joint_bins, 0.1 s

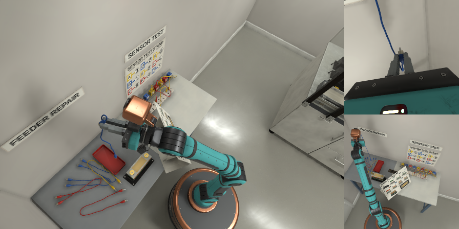R joints -40 1 48 -20 41 19, 592 387 754, 89 46 3, -46 88 7, 13. Camera 302 538 1339, 22 -48 -85, -77 -62 15

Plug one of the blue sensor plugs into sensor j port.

138 121 137 132 123 124 0
